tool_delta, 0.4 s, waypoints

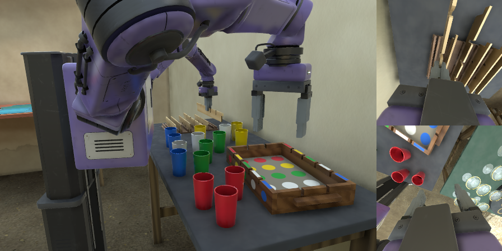R 176 135 514, 0 100 0, 79 0 -61, 75. L 106 270 1475, 1 100 0, -95 1 -32, 5. Base. Camera 384, -1 24 97, 100 3 0

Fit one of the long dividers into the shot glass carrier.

R500500500500500500500 L658504465499500505495 B500500500
